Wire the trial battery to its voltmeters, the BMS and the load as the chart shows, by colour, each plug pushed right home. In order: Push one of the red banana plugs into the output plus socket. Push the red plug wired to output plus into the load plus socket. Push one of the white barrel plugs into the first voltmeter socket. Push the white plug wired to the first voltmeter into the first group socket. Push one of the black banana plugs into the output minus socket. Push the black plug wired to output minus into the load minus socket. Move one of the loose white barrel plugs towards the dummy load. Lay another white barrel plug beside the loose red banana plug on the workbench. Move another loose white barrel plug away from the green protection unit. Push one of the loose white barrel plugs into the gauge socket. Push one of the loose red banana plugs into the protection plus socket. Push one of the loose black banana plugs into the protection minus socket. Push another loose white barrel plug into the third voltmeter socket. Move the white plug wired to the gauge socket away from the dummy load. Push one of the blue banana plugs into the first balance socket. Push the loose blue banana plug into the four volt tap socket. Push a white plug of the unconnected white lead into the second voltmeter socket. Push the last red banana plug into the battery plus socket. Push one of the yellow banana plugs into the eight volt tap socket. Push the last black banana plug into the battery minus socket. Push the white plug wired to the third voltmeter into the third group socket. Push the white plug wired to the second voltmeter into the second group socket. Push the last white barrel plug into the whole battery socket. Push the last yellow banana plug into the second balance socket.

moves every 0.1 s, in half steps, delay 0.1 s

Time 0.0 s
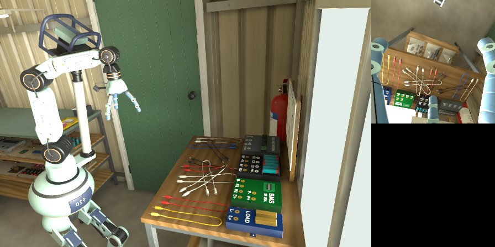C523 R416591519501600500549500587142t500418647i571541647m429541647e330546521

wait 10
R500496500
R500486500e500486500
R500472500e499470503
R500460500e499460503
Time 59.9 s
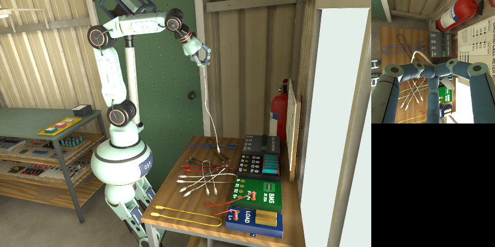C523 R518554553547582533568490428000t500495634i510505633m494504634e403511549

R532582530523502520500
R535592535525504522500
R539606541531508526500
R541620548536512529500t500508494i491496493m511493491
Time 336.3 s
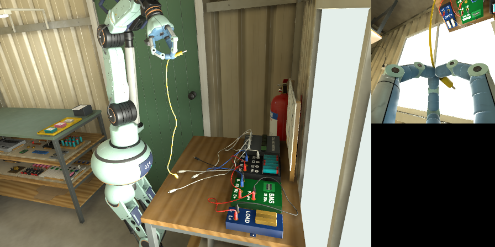C523 R483530463527584453595484526000t500496634i509506633m494504635e412511552

R465538446498504515500t500512490i487491489m516490485
R470548448500502515500t500511492i488492491m514491488
R479554456503500516500t500510492i490493492m513492489
R492562473506496519500t500509493i491494493m512492490
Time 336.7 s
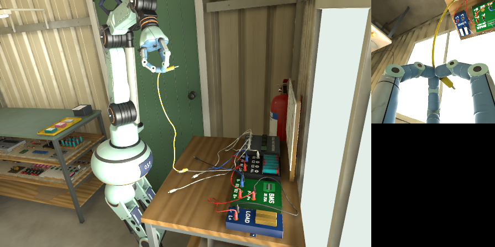C523 R475541450516587453597495524000t500496634i509506633m494504635e416511547

R507570489508492521500t500507495i494495496m509494493
R523568506509486522500
R530566518509482522500
R537560527509480522500i493495495
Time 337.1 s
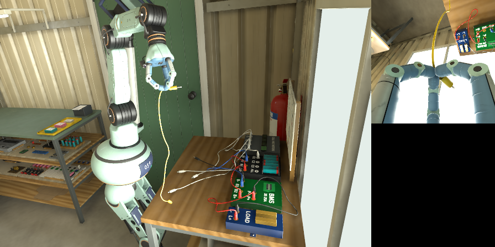C523 R479556450505591459594510534000t500496634i510506633m494504635e420512542

R541558532507478523500
R546558536507474523500
R549560538505474526500
R552564541505472530500
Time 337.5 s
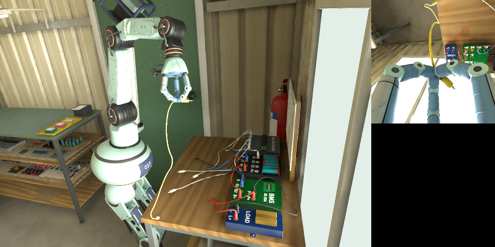C523 R487567457497593463585522549000t500496634i509506633m494504635e424513539

R557570544503468532500
R564576546503466537500
R567582549499464540500
R574588551496462543500
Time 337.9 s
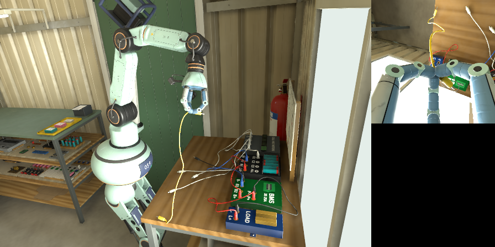C523 R500584467481590462561541567000t500496634i509506633m494504635e435516535

R575590551492460544500m510494492
R579590550490460543500
R581590549487462539500t500509493i491494493m511493490
R585584548484464536500i490493492m513492489
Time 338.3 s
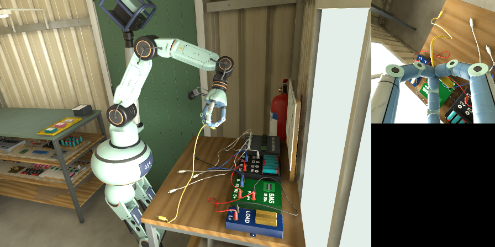C523 R518605479464576446518562576000t500496634i509506633m494504635e461530534

R589582547480464533500t500510492i489493491m514491488
R594576543478466525500t500511491i488492490m515490487
R597568540478470517500t500512490i487491489m516490485
R603562538478474509500
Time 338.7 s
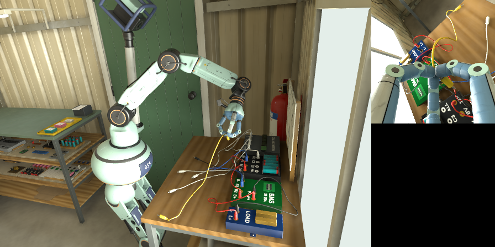C523 R536620487465560429488573567000t500496634i509506633m494504635e477543539

R604560536480478502500
R590564530483484499500
R571568523489488497500
R542568515494492500500
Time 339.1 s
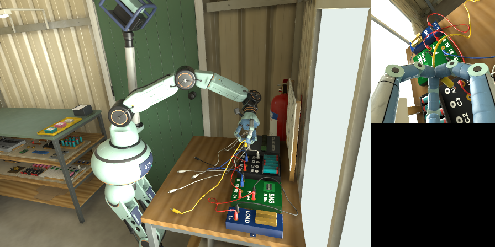C523 R559636495474548416477581554000t500496634i509506632m494504635e495571548

R517560508497496503500
R502544501t500511491i489493491m514491487
R499526498501500502500t500508494i492495494m510493491
R499512498t500507495i494495496m509494493
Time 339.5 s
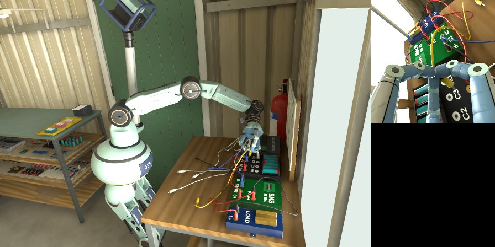C523 R561645497475546415474582552000t500496634i509506632m494504635e497580549

hold
hold
hold
hold
R500506500
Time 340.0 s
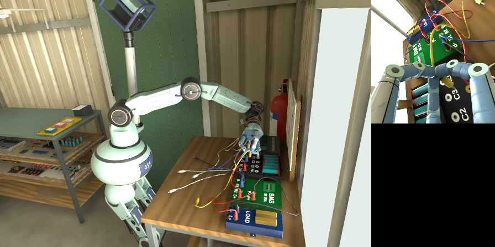C523 R561646496474546415474581552000t500496634i509506633m494504635e498581548

R500514500
R500524500
R500530500
R497530503
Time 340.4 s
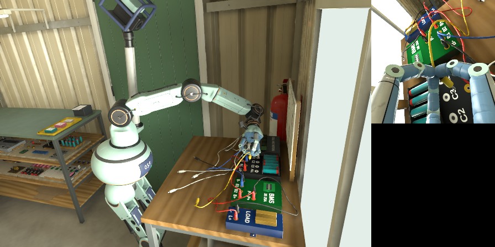C523 R561651497474546415474581552000t500496634i509506633m494504635e499584549

R491528505
R483520507
R476508509
R470502511
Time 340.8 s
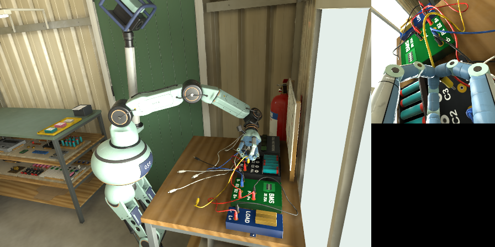C523 R558655498475546415474581552000t500496634i509506633m494504635e498582549

R471500508
R477500507
R485500506
R501500502
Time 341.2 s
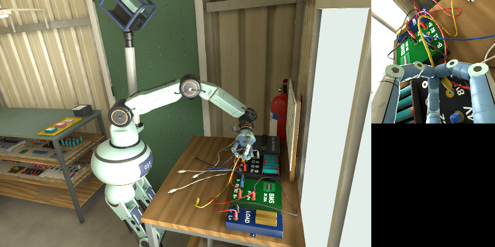C523 R553655499475546415474581552000t500496634i509506633m494504635e497578550

R514496498
R517496495
R515498495
hold
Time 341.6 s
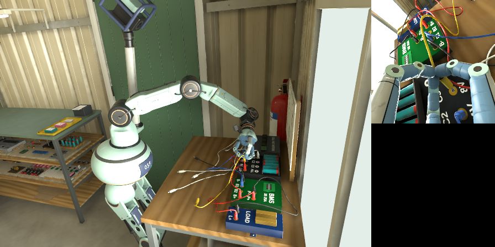C523 R556655499474547415474581552000t500496634i509506633m494504635e497580550

hold
R502498499
hold
R500500500
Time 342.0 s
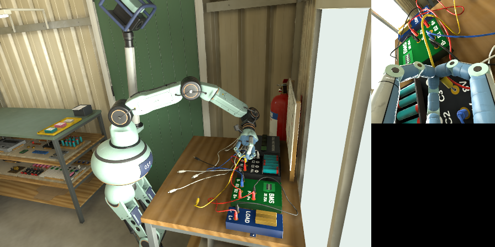C523 R556655499474547415474581552000t500496634i509506633m494504635e498580550

R500502500
R501510498
R503518495
R503518495
R503512495
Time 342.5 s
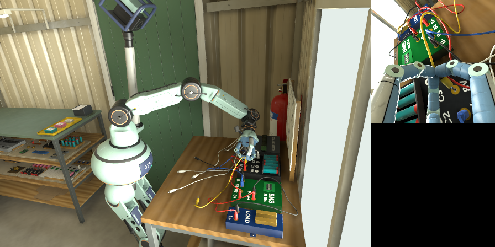C523 R556657498474546415474581552000t500496634i509506633m494504635e498583549

R503508495
R501508498
R502504506
R501500512504500499500
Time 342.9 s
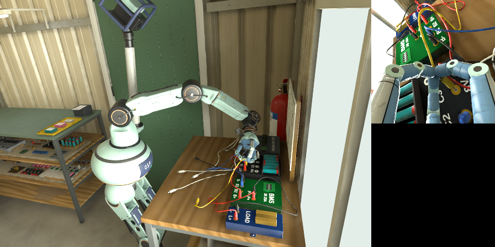C523 R557659498474546415474581552000t500496634i510506633m494504635e499584549

R500498515515500495500t500506496i495497497m507495494
R500500515527500492500i494497496
R500500515535500490500i494498496m508495494
R500504513538500489500
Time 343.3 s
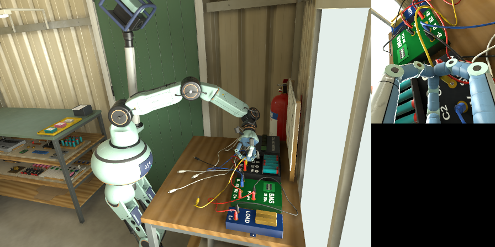C523 R557658501477558422477575563000t500495634i511504633m494504635e496576548

R501506510538500489500
R502506508536500489500m508495494
R501508502536500489500
R499508498538500489500t500507495m509495493
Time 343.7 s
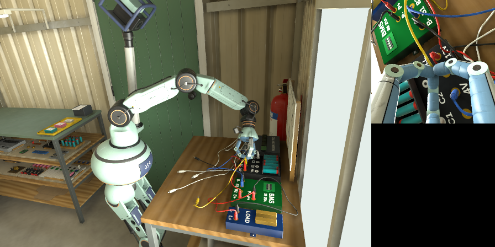C523 R558659503483579441483556581000t500495634i510504633m494504635e492566542

R499504496538500489500t500507495i493498496
R497506497536500489500t500508495i492498495m510494492
R499506496536500489500t500508494m511493491
R499506496536500489500t500509494i491497494
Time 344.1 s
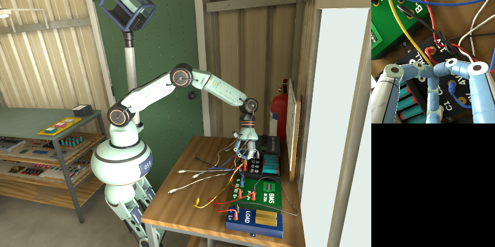C523 R558660503490593465486534593000t500495634i510504632m494504635e488559535

R499506496533500490500i490496494m512493490
R499508498527500492500t500510493i489496493
R500512500517500495500m513492489
R498516501t500511492i488495492m514492488
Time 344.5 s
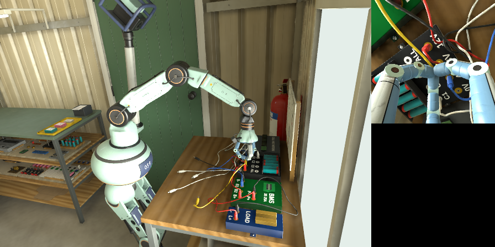C523 R558660503496599485488514598000t500496634i510504632m494504634e485557530

R498518501m515491488
R498522501i487494491m515491487
R498524501t500512492i486494491m516490487
R498526501t500512491m516490486
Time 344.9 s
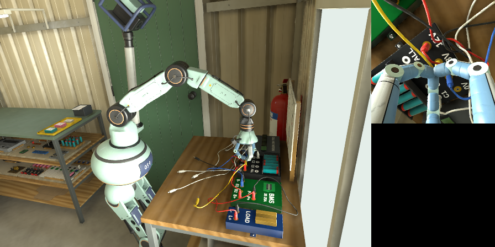C523 R558661503497599487488513598000t500496633i510504631m494504634e486558530

R498524501501500502500
R498526501
R498526501
hold
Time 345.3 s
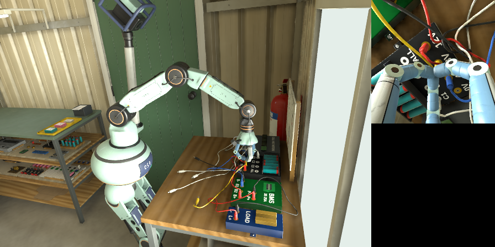C523 R558662503497599487488513598000t500496633i510504631m494504633e486558529

Rm516491487
hold
Rt500512492i487494492
R498518499t500505495i491497495m510494492
R498512499t500493499i500502500m498501497
R498506499t500486500i507506502m490506499
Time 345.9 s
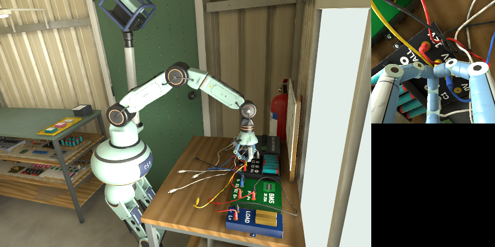C523 R558662504497599487488512598000t500496633i510504630m494504633e486558529

R498498499t500485501i508507503m490506500
R499492498t500486502i508508504
R500488500t500496500i505504502m496502501
R497478503499500498500i501501501
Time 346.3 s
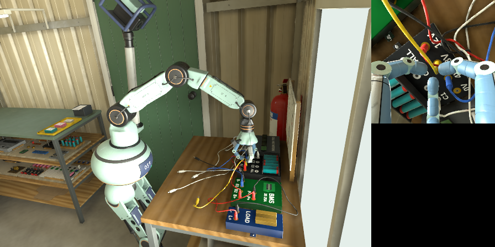C523 R557661503496599487488512598024t500478633i517510633m484509632e485557530

R489464505t500502500i499499500
R464444521502490499500
R439432539502480499500
R414440555504468501500
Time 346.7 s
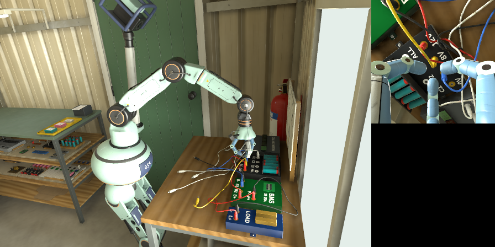C523 R552652507498599487483512598024t500480632i517510633m483510632e477544533

R400464563507456504500
R395482567510450505500
R393494567510446505500
R391504568510444505500
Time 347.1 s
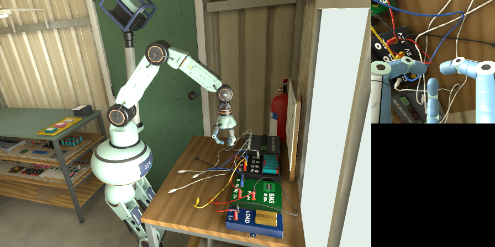C523 R534644519500600491456508589023t500480633i517510633m483510632e464531537

R393514567509444503500
R405522559509446503500
R420528548507450504500
R451526531505464503500
